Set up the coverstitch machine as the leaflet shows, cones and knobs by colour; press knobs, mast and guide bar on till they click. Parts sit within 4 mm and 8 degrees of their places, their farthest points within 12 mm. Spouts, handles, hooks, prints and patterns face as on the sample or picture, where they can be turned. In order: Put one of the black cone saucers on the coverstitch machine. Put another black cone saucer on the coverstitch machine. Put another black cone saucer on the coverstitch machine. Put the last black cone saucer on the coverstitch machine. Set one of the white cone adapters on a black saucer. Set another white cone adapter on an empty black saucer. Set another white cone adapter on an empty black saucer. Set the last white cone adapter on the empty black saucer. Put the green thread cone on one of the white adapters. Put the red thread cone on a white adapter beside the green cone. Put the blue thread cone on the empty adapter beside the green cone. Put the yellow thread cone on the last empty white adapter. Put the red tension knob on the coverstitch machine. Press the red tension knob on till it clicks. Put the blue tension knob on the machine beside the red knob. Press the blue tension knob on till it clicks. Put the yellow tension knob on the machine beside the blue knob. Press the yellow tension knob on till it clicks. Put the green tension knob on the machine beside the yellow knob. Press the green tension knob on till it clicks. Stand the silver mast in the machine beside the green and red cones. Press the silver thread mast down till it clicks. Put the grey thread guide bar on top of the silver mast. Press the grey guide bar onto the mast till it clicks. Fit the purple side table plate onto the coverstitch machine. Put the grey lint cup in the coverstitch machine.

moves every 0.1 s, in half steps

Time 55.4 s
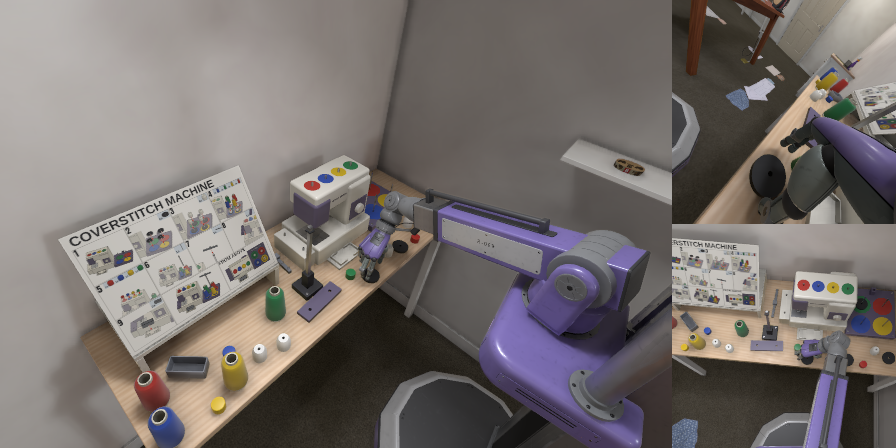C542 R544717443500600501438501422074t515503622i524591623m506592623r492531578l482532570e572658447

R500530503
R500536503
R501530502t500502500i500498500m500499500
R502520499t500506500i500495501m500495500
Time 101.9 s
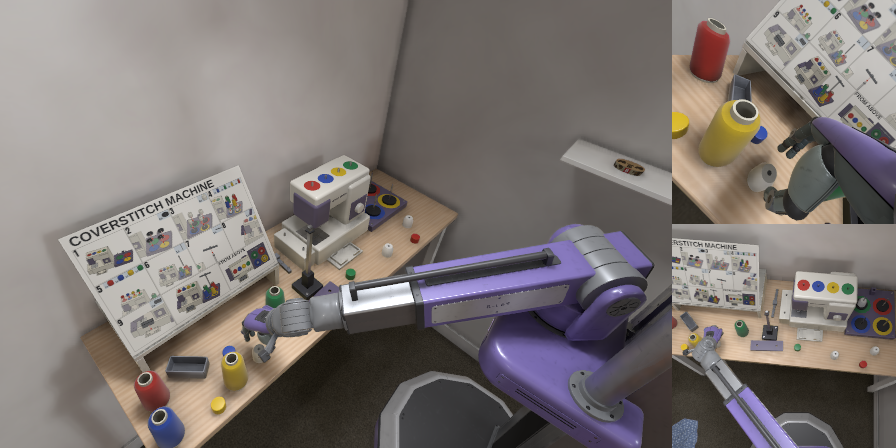C542 R462711368500600501419500559050t515515622i524579623m506580623r491532578l482532570e511653357

R500510497498500501500
hold
hold
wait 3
R502498503
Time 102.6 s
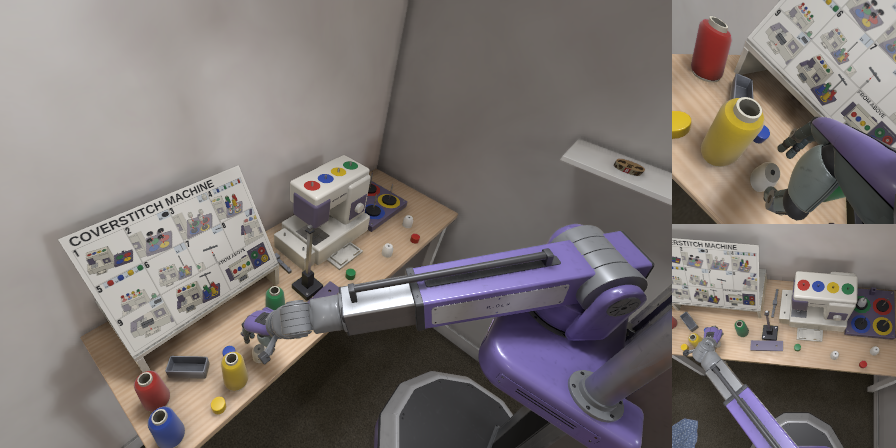C542 R462711368500600500419500558050t515515622i524579623m506580623r491532578l482532570e511654357

hold
hold
hold
R500512500
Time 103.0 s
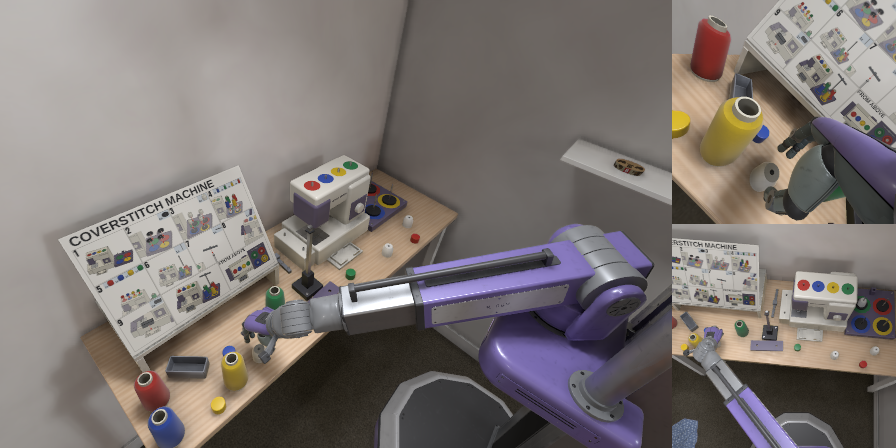C542 R462711368500600500419500558050t515515622i524579623m506580623r491532578l482532570e511654357

R500526500
R501536502
R501536502500502500500
R501532502
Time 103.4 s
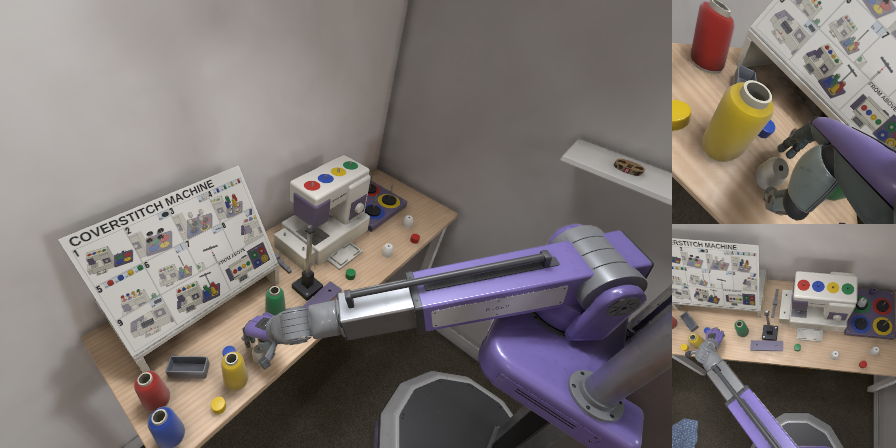C542 R462718369500600500419500559050t515515622i524579623m506580623r491532578l482532570e511659357

R503528500t500502500m500498500
R503516500t500505500i500497500m500495500
R503508500t500509500i500494500m500492500
Rt500510500i500490500m500490500
